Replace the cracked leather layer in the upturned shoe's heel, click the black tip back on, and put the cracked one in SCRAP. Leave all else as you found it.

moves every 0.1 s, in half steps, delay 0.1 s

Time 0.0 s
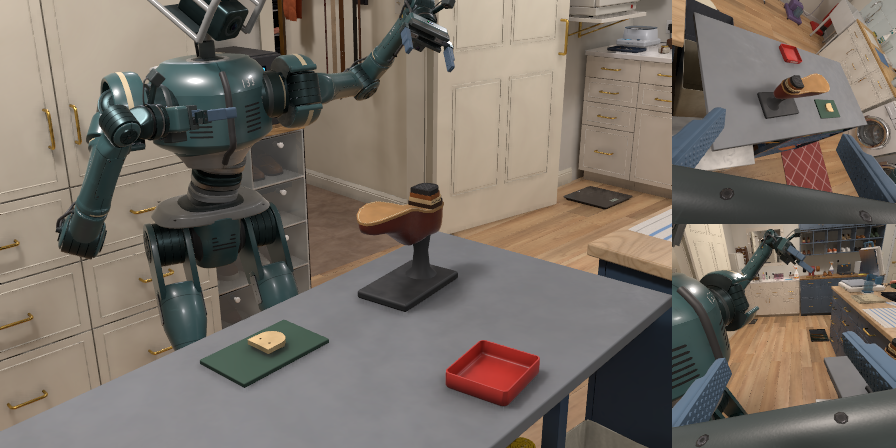C520 R438580642571507570570483430110e364638628 L555568719502550413414457473110e516594804

hold
B501499502
B503495509
B505491518
B508486527
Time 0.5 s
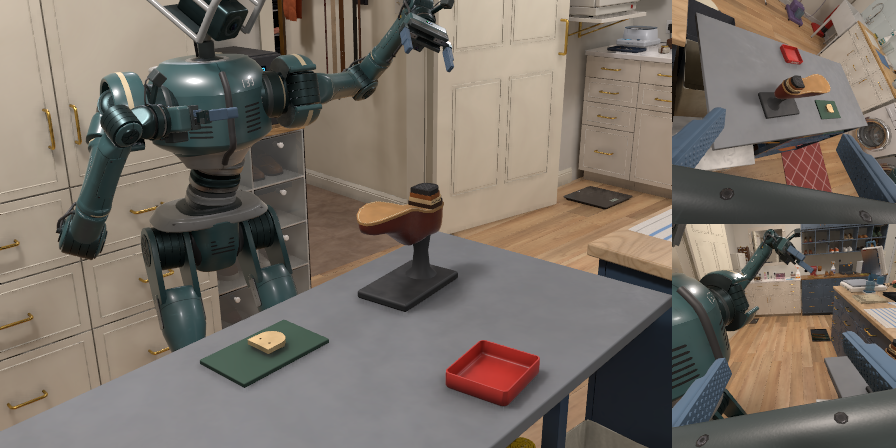C520 R439580641570507571571483431110e364638626 L554568720504549413414457472110e514594804

B510482535
B513478543
B515474549
B518471555
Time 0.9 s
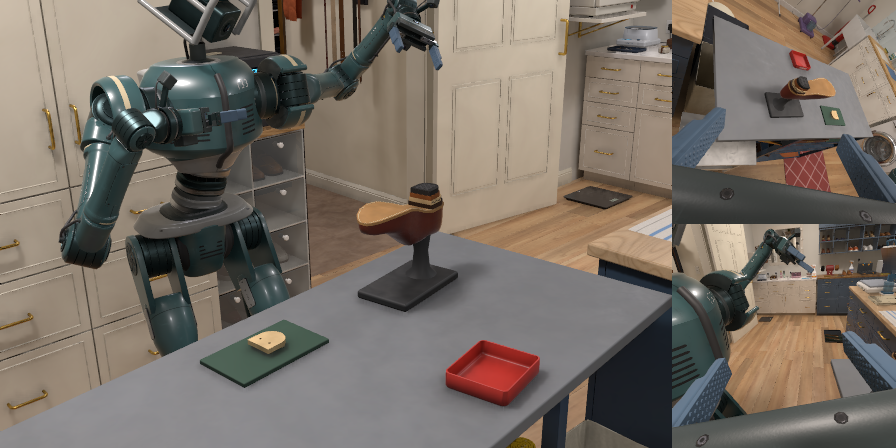C520 R443580636562507579578483440110e370638614 L548568727514549414418457462110e501594806

B519469561
B521467565
B521466568
B522465570
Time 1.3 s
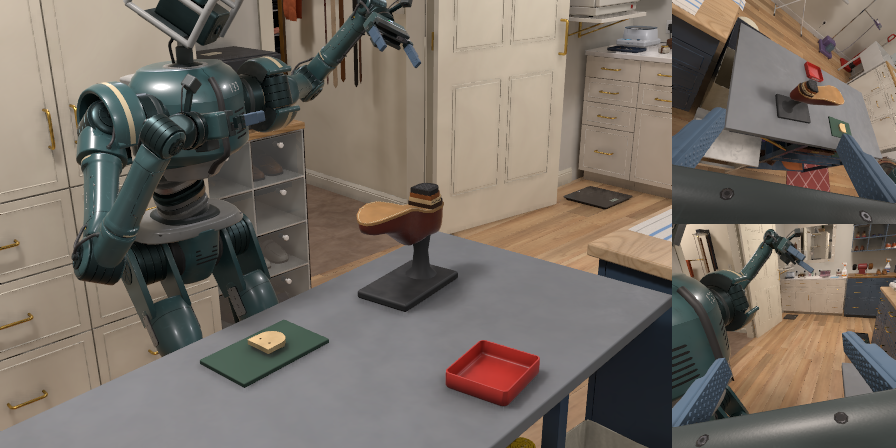C520 R452580626543507590589483458110e387638587 L536568738532549419428457445110e470594805

B523465570
B523465569
B522465568
B521466567
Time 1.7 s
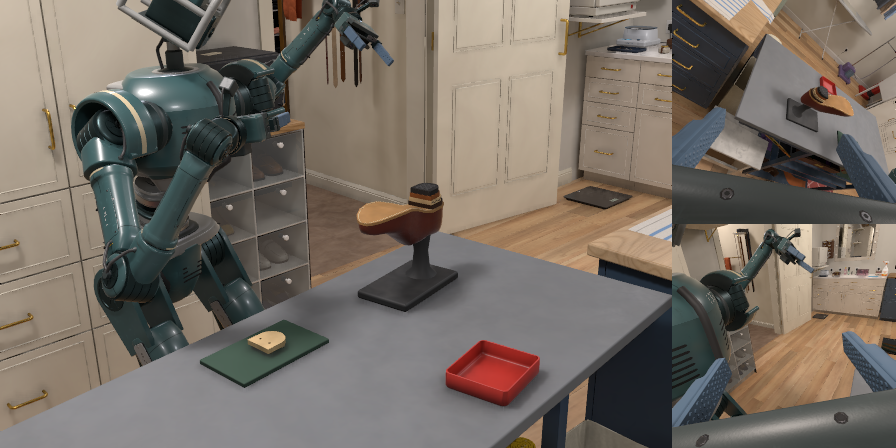C520 R463580619523507597596484478110e408638567 L521568746549550428442457431110e442594797

B519469563
B518471557
B516474551
B514477545
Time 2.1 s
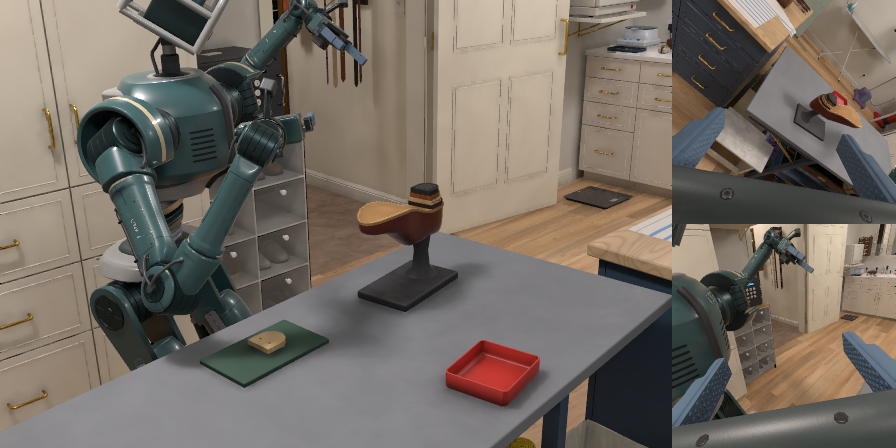C520 R472580615507507600598483494110e424638557 L509568750560549437453457423110e425594789

B511481537
B509485530
B506489521
B503494512
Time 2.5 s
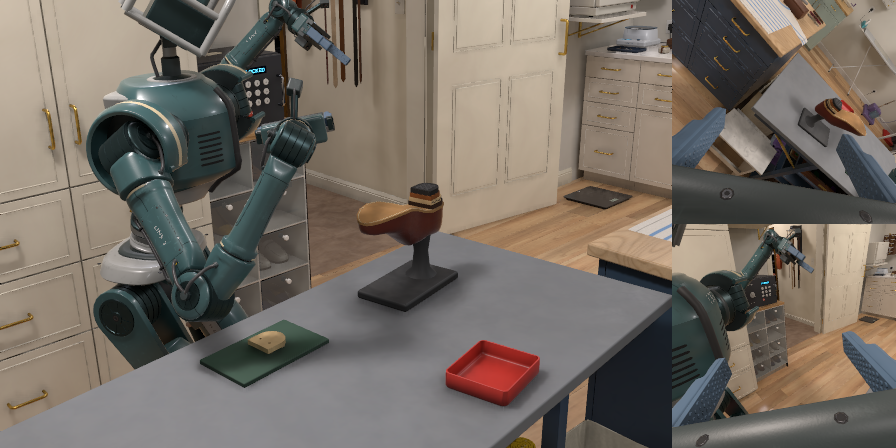C520 R479580614496507600598483505110e440638549 L500568752566550444462457418110e411594780

hold
hold
hold
hold
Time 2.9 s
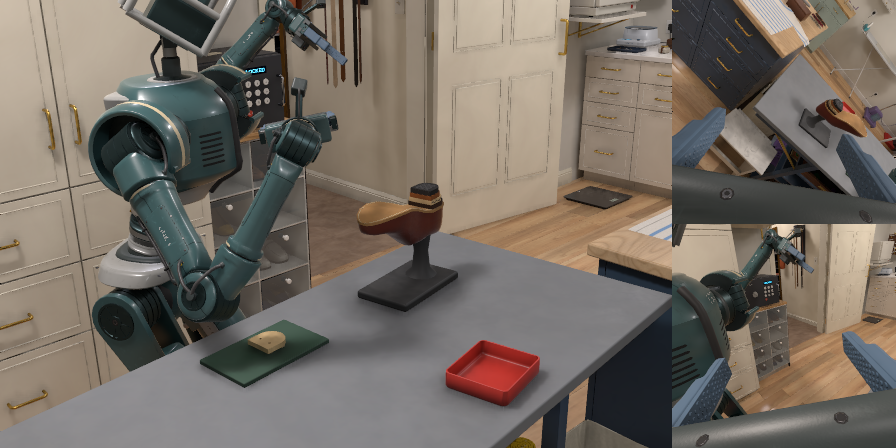C520 R479580614495507600598483506110e441638549 L500568752567550444463457418110e410594779

R509500501500508504462 L505504485503502501460
R519500506497518510500 L510510470504502500500
R528502506495524515500 L517514455507504502500
R533504507494530517500 L521518443508504503500
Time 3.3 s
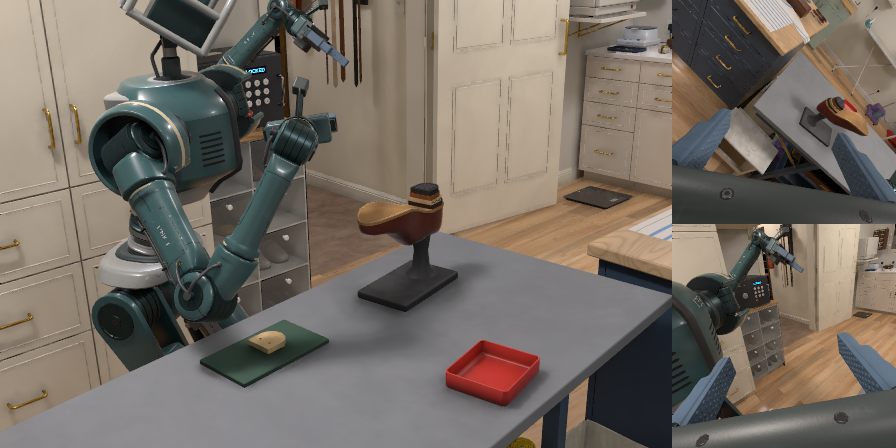C520 R482580615503508600599488498097e440638548 L501569748566551445462459417096e410594779

R536504505494534517500 L523520436510504503500
R536504504494534519500 L524522433510506503500
R537506503494534519500 L524522433510506503500
R537506503494534517500 L526522432510506503500e540484510
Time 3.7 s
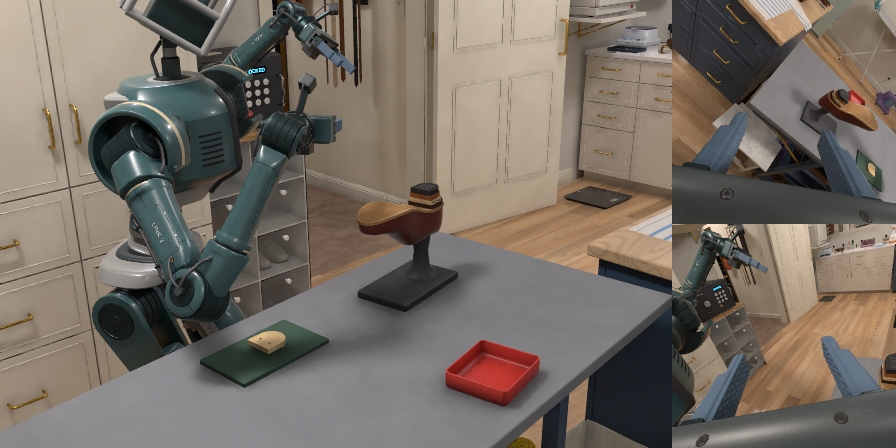C520 R491581616529516594595503470072e438633541 L507574731562557446459465416070e417589781

R534506500494532517500 L526522432510506503500e553486510
R535508497494532519500 L525522431510506503500
R535510497494534519500 L524522433510506503500
R535512495494534517500e512478491 L524520433509506501500
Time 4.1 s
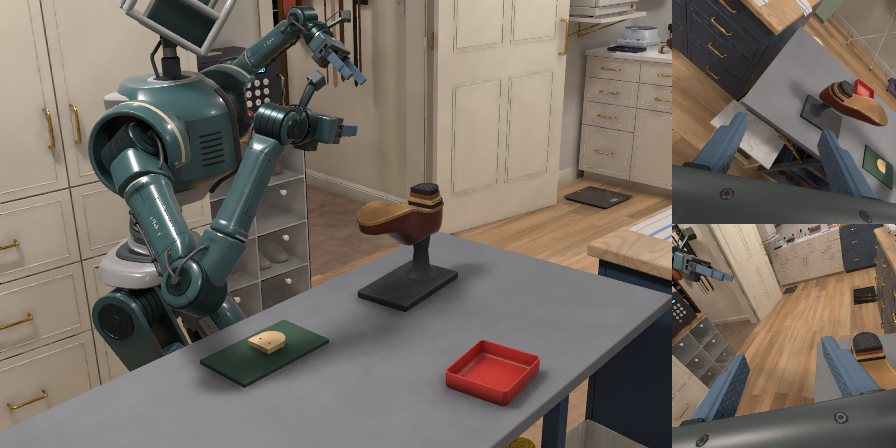C520 R499583616548526584584514447072e438627537 L512579716558563448456470415070e429586783

R534512493494534517500 L524520433510504503500
R531512492494534519500 L526522432510506503500
R531514490494534519500 L526522432510506503500
R530516489494532519500 L524522433510506503500
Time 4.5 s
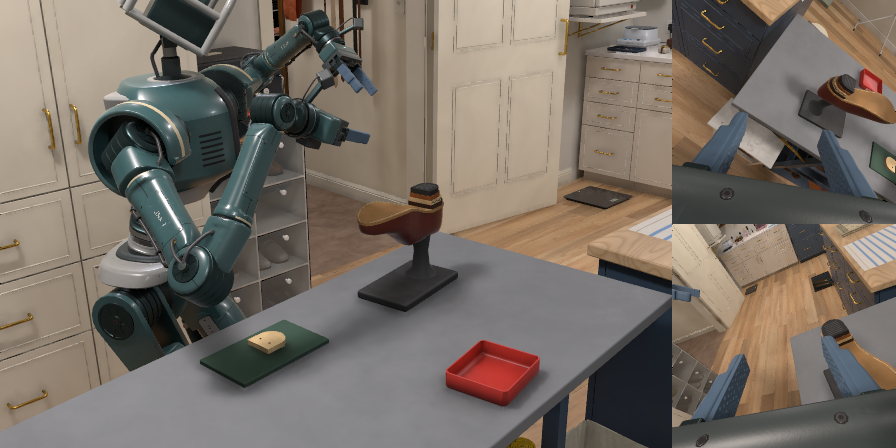C520 R506586614563538567565521427072e443622536 L518584701554568450453475415070e448583782

R528518485494532519500 L524520433510506503500
R526520484494534519500 L526520432510504503500
R521522481494534519500 L526522432511504502500
R518522480494532517500 L526522432510506503500
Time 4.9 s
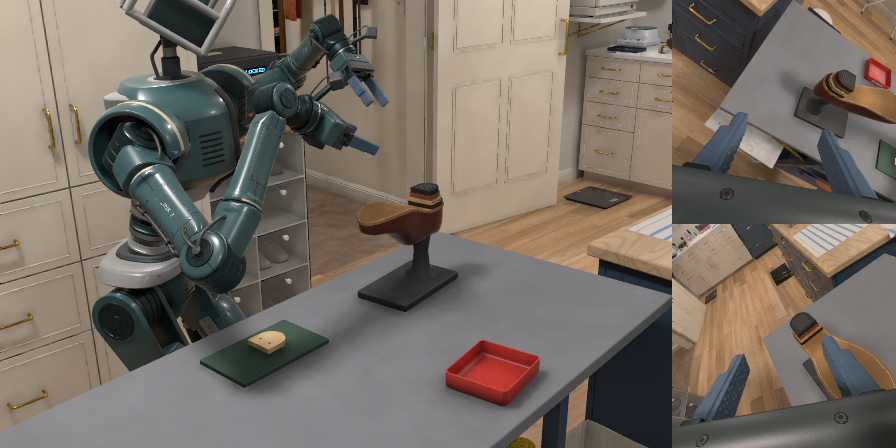C520 R511590611571549551544525414072e447618537 L522588688551572453451480415070e465584776

R515524477494532517500 L526520432509506501500e577498449
R510526475494534519500 L524522433510506503500
R501526474494534519500 L524520435510506503500
R495524476494532519500 L524522433510506503500
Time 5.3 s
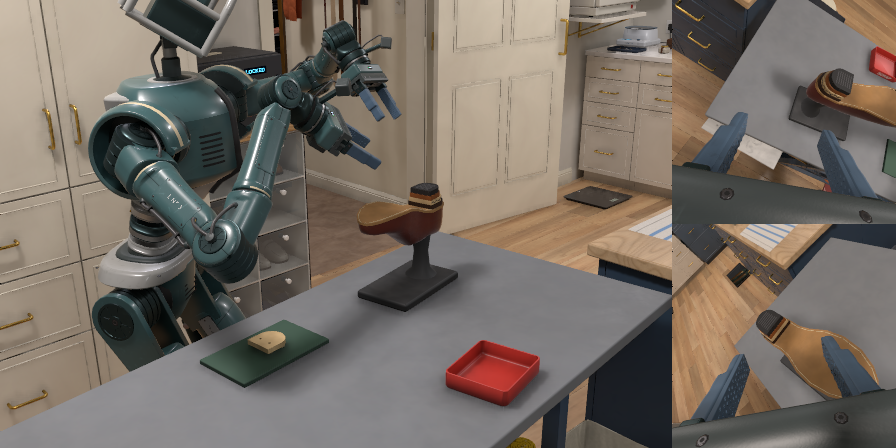C520 R514596605573562527514525404072e453612539 L528594671547577457446486417070e487584761

R489522476494532519500e515468501 L524522433510506503500
R484522476494532517500e506450489 L524520433509506501500
R481520477494532517500e506442487 L524520433509506501500
R475518480494532519500e507440491 L524520433510506503500
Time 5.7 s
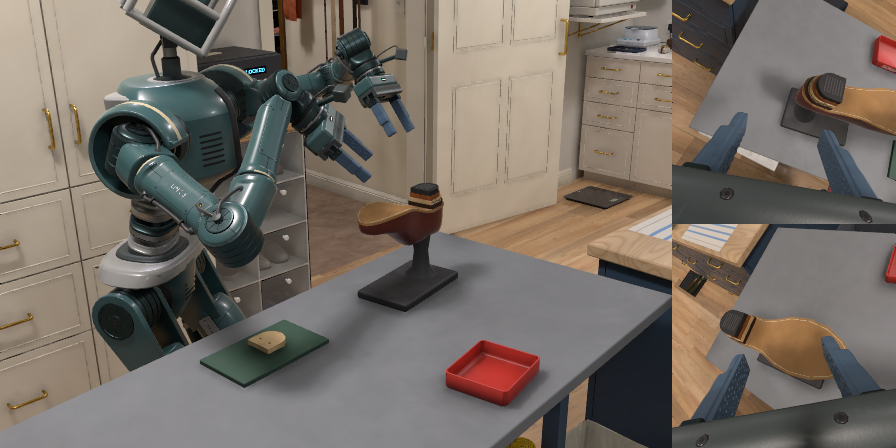C520 R511600601569571509490521403072e454606538 L533598658544580460443490418070e497584750

R474518482494532519500e509440496 L526520434510506503500
R472516483494532519500e508438499 L526520434510504503500
R470514484494534519500e509438501 L524522433510504503500
R469512486494534519500 L524520433509506501500
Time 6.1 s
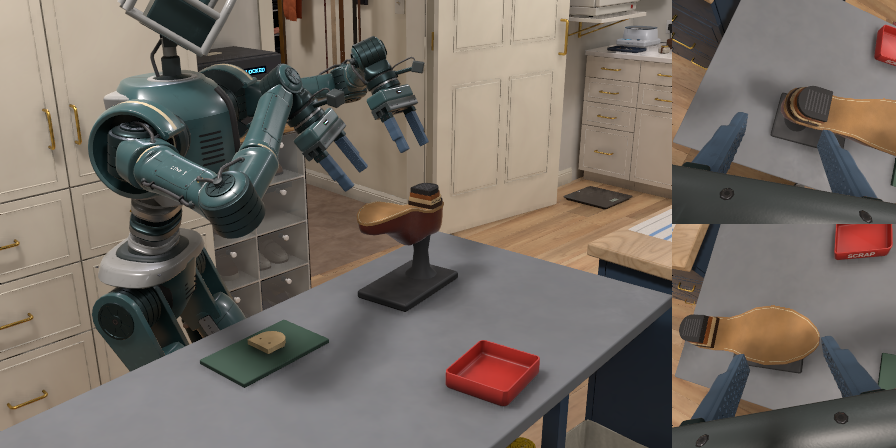C520 R505604596558581489464514408072e456593536 L539603643540585465440495420070e505583735

R468512489494532519500e510448509 L523520438509506501500e513500461
R470510488494530519500e504440505 L521518443507506502500e514498435
R472506489495526515500e501454504 L515512456507504502500
R481504494497518510500e502468506 L512508470504502500500
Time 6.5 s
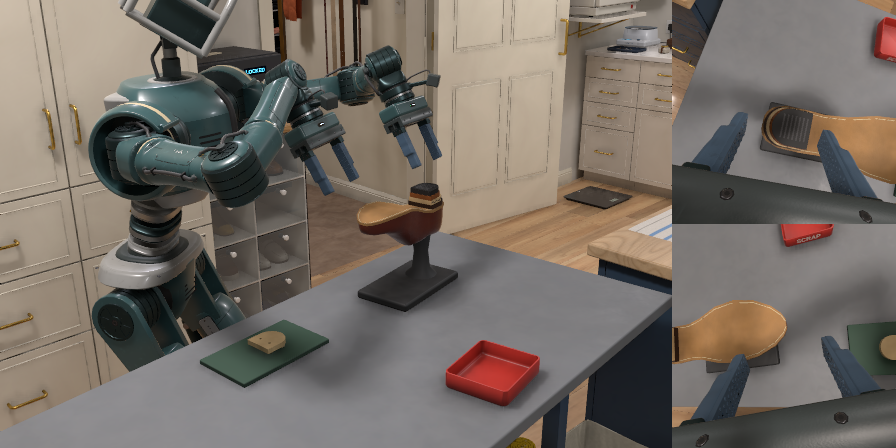C520 R498607593540587472440502420072e458579538 L543607629537588469437500423070e510582717

R491502499498510505500e501480502 L506504487
R498500501 L500500496
R500500500501500502500
R500500500 L500500500
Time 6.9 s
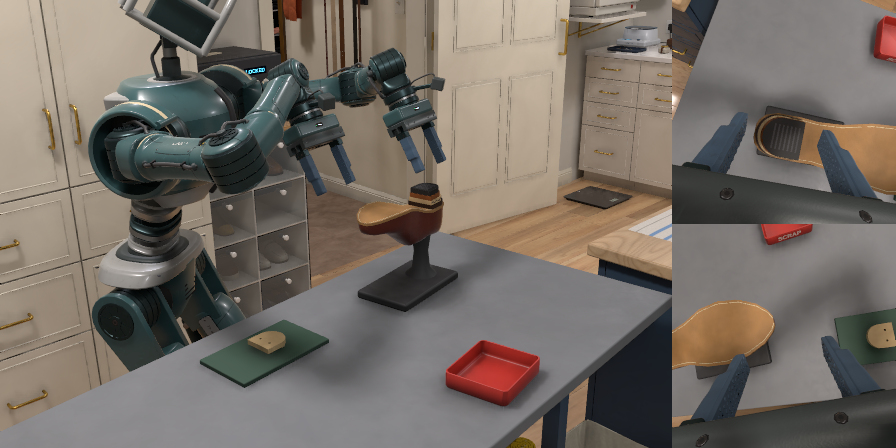C520 R497607593537588469436500423072e458577539 L544608627537588470437500423070e510582715

hold
hold
hold
L497518499501500502500
L495536498
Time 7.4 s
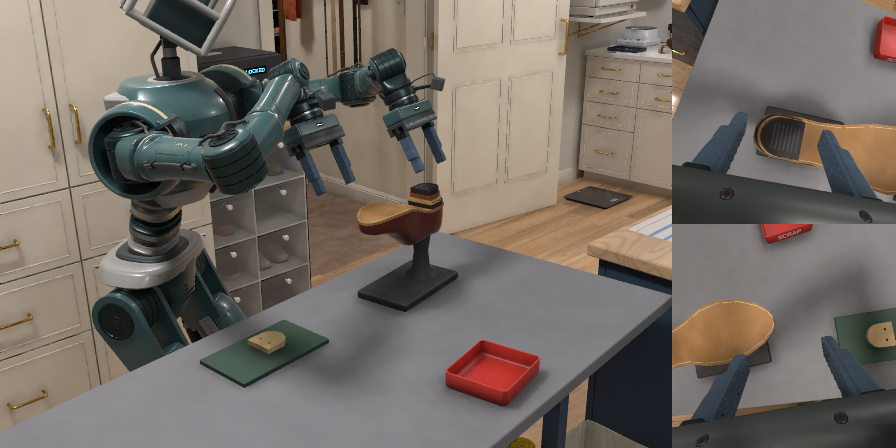C520 R497607593537588469436500423072e458577539 L544608627537588470437500423070e510582715

L495542498
L497538499
L497532499
L500524500
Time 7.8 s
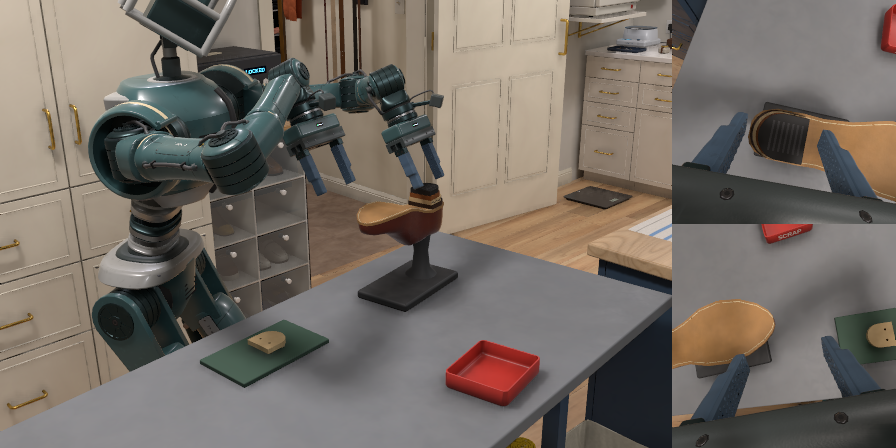C520 R497607593537588469436500423072e458577539 L543617627537588470437500423070e510586716

L500514500500502500500
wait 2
L500500500
L500500500500500500460
L500500500500500500460
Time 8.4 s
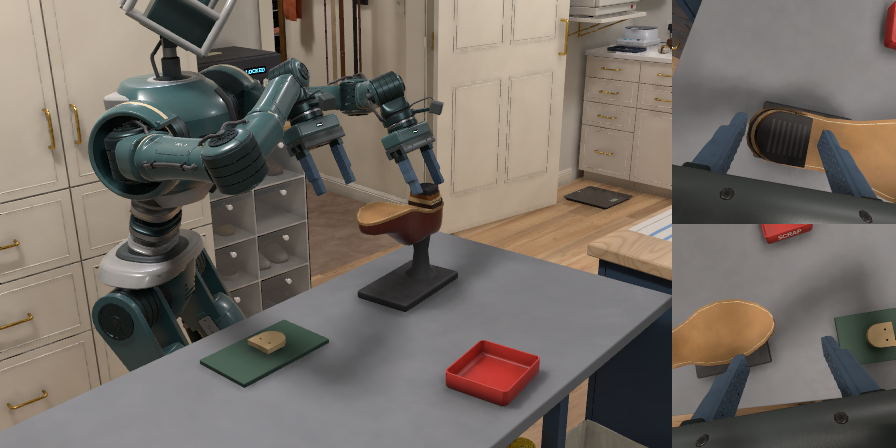C520 R497607593537588469436500423072e458577539 L543620627536588470436500423070e510588716

L500500500500500500460
L500500500500500500460
L500500500500500500460
L500500500500500500490
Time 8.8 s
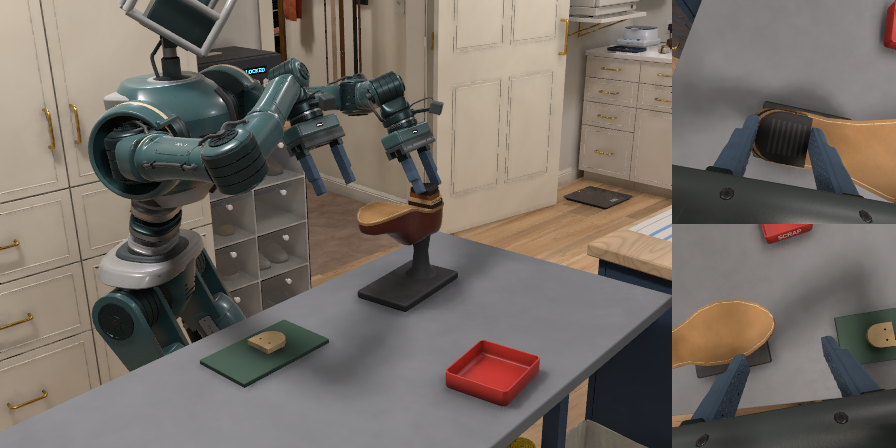C520 R497607593537588469436500423072e458577539 L543620627536588469436500423048e510588716

L500498500500500500490
L500490500500500500490
L500478500
L500468500
L500458500
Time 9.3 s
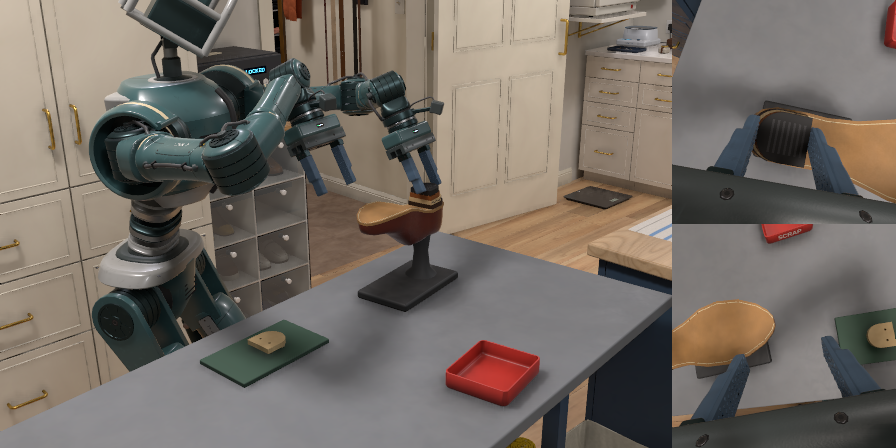C520 R497607593537588469436500423072e458577539 L543616627537588469436500423048e510586716

L498476501
L500480500
L500488500
hold
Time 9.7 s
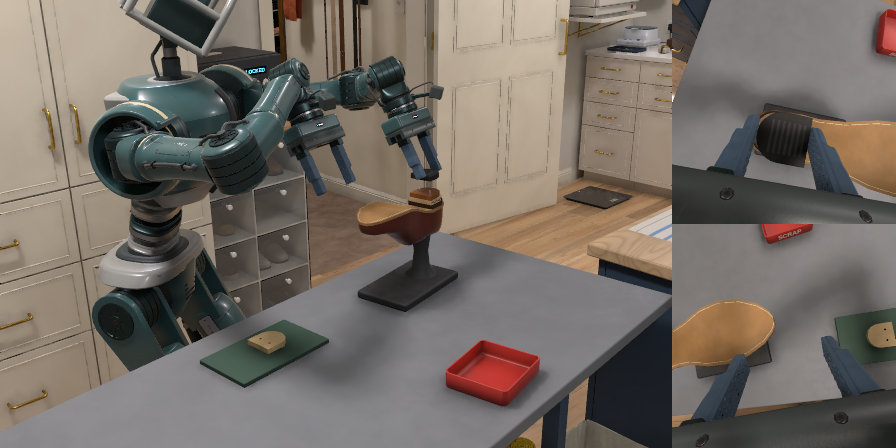C520 R497607593537588469436500423072e458577539 L543612627536588469436500423048e510584715

hold
hold
R519502516500498500497e509482512 L508494521
R543504533e519462527 L517488545
R564504550e528446545 L529480570
